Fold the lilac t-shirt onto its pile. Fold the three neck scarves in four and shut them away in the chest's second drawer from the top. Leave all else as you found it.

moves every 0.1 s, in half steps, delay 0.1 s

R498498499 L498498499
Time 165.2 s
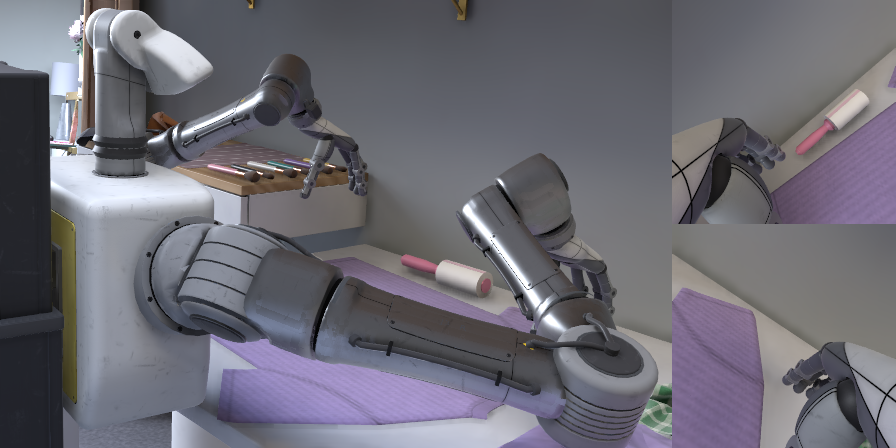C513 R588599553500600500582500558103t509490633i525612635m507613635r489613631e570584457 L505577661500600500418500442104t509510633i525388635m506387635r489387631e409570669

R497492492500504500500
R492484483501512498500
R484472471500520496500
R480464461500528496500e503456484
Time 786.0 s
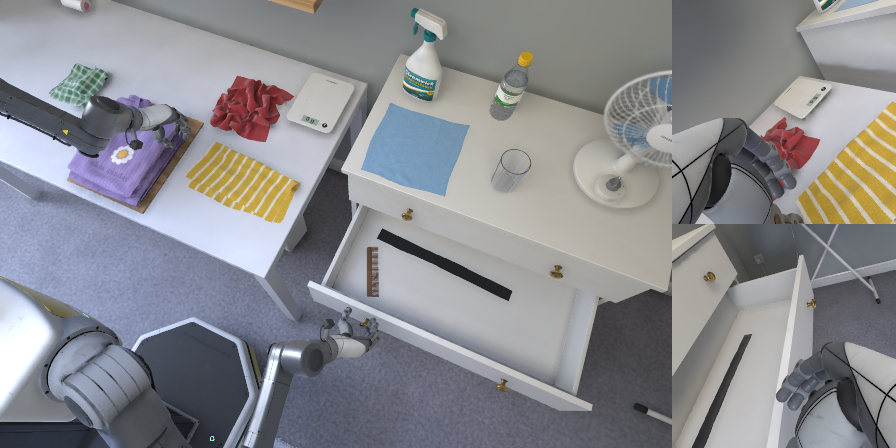C566 R500789311514563576584533457053t513516634i524585635m507586636r489586632e429754197 L373749427500600500434500425024t515469635i525430635m507429635r488429631e271658401

R488472538474492491500e592506595
R488472538474494491500e588508604
R488472538474494491500
R488474538474492491500
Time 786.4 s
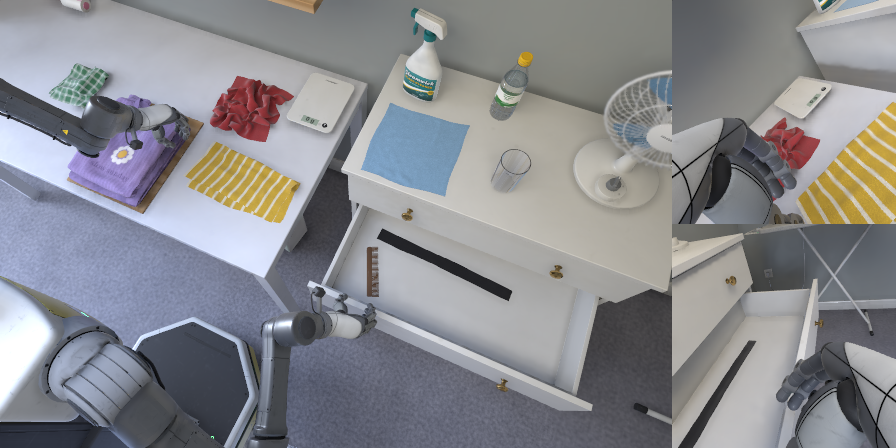C566 R498782320516576562588518456053t513516634i524585635m507586636r489586632e442752206 L373749427500600500434500425024t515469635i525430635m507429635r488429631e271658401

R486474539474492491500
R488474538475494493500
R490478531479494495500
R493486519485496495500
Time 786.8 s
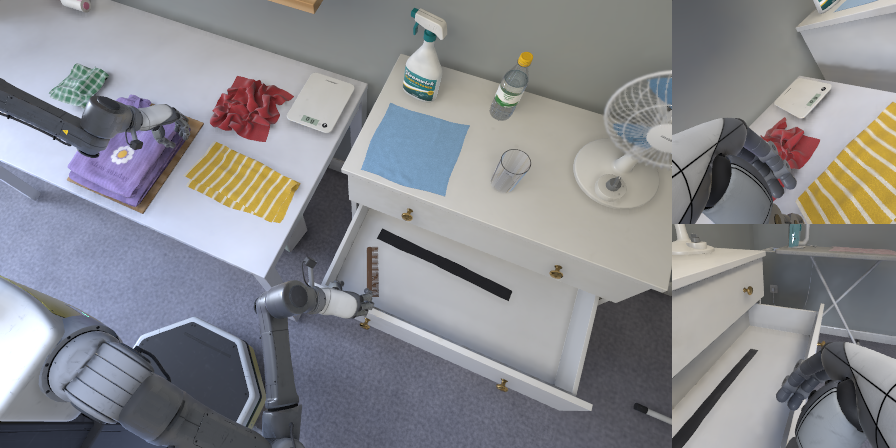C566 R496776328518586548591504458053t513516634i524585635m507586636r489586632e453751220 L373749427500600500434500425024t515469635i525430635m507429635r488429631e271658401

R497494508493498498500e532500576
R497500500e522502561
hold
hold
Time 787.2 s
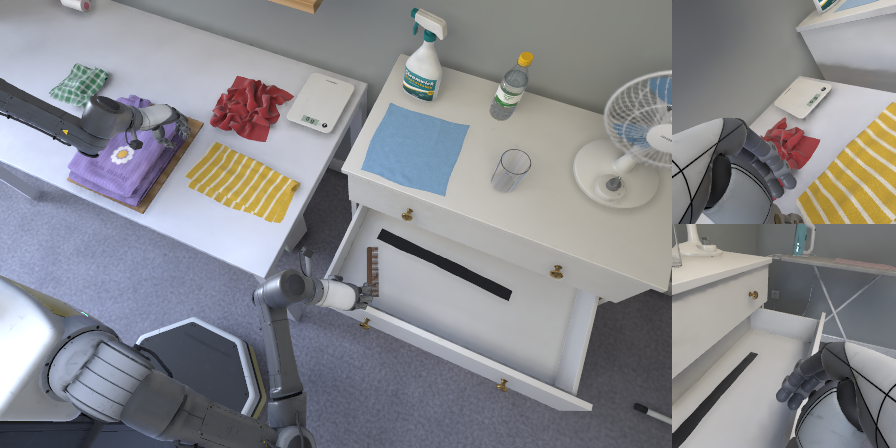C566 R495775330519588543591500460053t513516634i524585635m507586636r489586632e457750226 L373749427500600500434501425024t515469635i525430635m507429635r488429631e271658401

hold
hold
R499504496
hold
R498504494
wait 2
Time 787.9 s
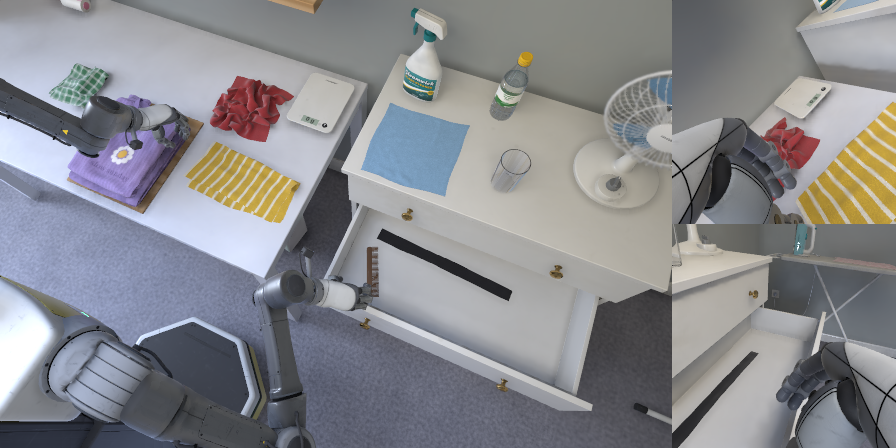C566 R495775329519588544592501460053t513516634i524585635m507586636r489586632e457750225 L373749427500600500434500425024t515469635i525430635m507429635r488429631e271658401

hold
R492498509494496500500
R483492523487492501500
R475486538480488502500
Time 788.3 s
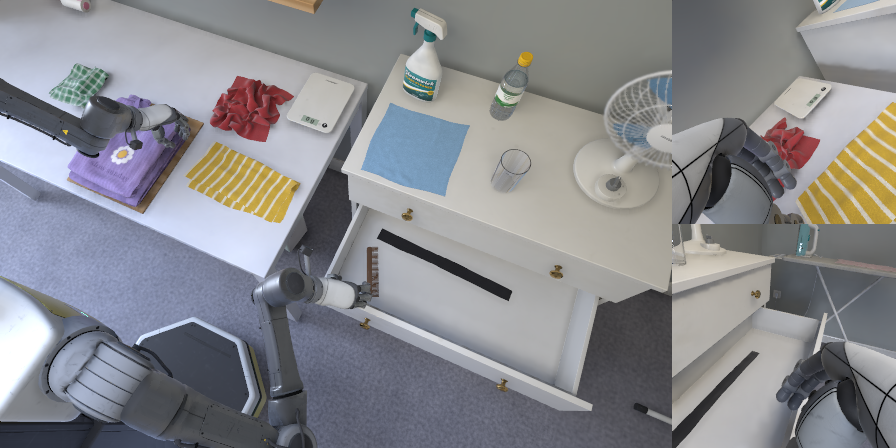C566 R494774331518589541592499462053t513516634i524585635m507586636r489586632e458750227 L373749427500600500434501425024t515469635i525430635m507429635r488429631e271658401

R469480549476484503500
R466478552476482503500
R464478553476482503500e532486635
R464478556474482504500e549456633
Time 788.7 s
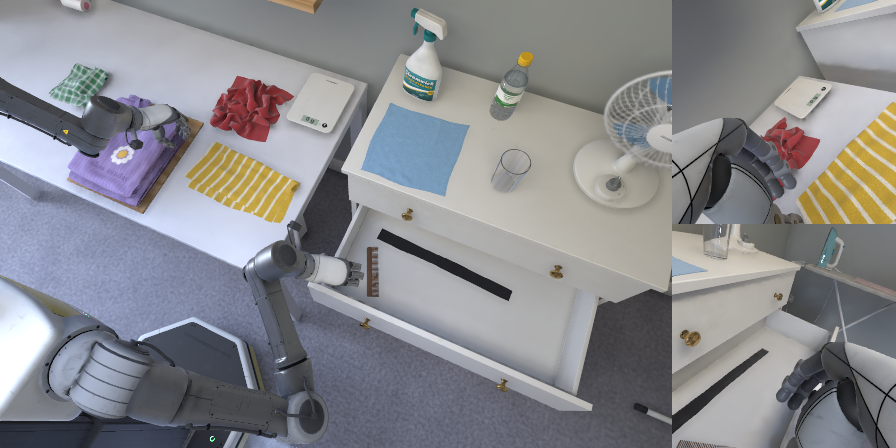C566 R486770343512596525597495475053t513516634i524585635m507586636r489586632e465749247 L373749427500600500434500425024t515469635i525430635m507429635r488429631e271658401

R463478557473482503500e579400631
R464478553474482501500e582370628
R470476548476484503500e558378625
R477480534480488505500e528414612
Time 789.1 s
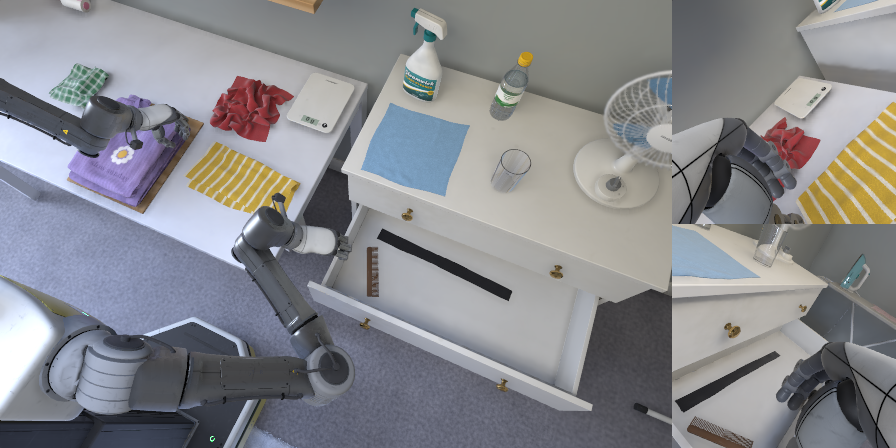C566 R479766354509599509599492489053t513516634i524585635m507586636r489586632e478731262 L373749427500600500434500425024t515469635i525430635m507429635r488429631e271658401

R482484522484492503500e509448588
R491492508491496502500e498478566
hold
R498502494499500501500
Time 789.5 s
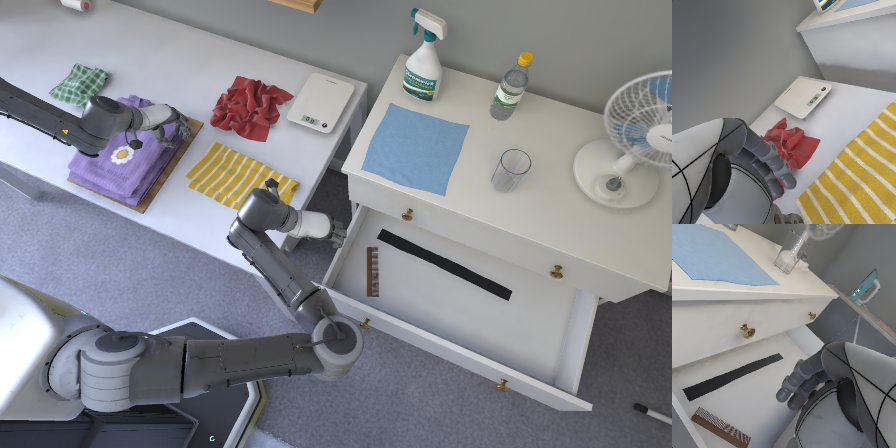C566 R476763359507600500600493495053t513516634i524585635m507586636r489586632e483717273 L373749427500600500434501425024t515469635i525430635m507429635r488429631e271658401

hold
Rt500499500i500501501m500501500r500501500 L496506496t500501500i500498500m500499500r500498500
R493502501500494500500 L496508493499504501500t499505500i500495500m500495500r500495500
R485500508500486500500i500501500e495492545 L496510490499508501500t499508500i500492500m500492500r500492500
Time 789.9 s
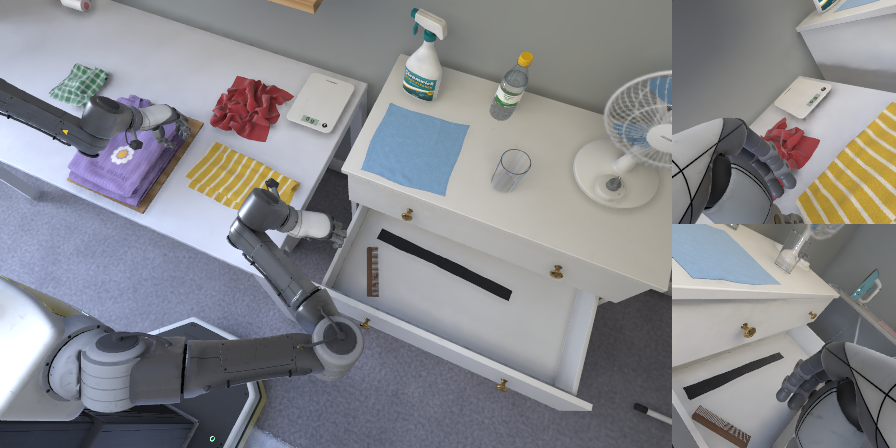C566 R476763359507600500600493496054t513516634i524586636m507587636r489587632e483716273 L373749427500600500434500425026t515470635i525428635m507428635r488428631e271658401

R475500517500476500500e499478549 L496510487500512503500t498510499i500490500m500490500r500490500
R469498522500468500500e496484549 L497512484501514501500t498510499i500489500m500490500r500489500
R466498525501466501500e492498545 L495514483500516500500t499508500i500492500m500492500
R467498524501466501500e491504541 L495516483499516501500
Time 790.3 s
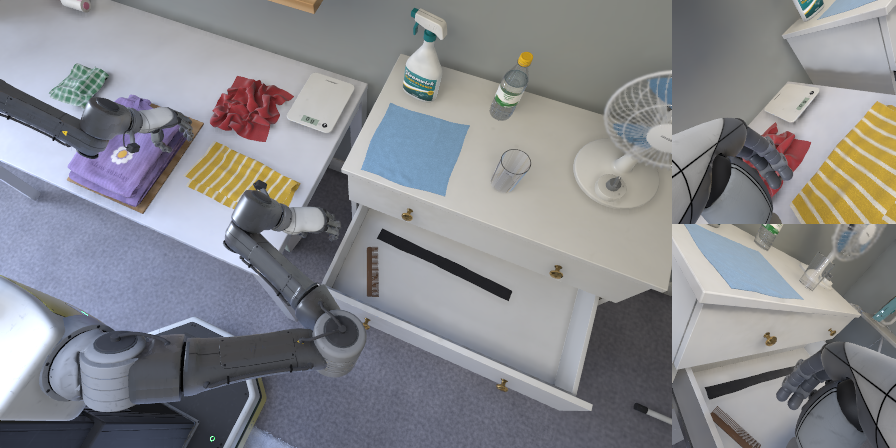C566 R471762363507600501599493515055t513515634i524587635m507587636r489587632e484712275 L374750425500600501427501431050t513482634i525416635m507416635r488415631e270658401

R467496524501466501500e491504541 L498514483499516501500
R466498522501466501500e491504541 L500514482499518501500
R466498522500466500500e491504541 L497514481499518501500
R467498524500466500500e491504541 L497514481499516501500
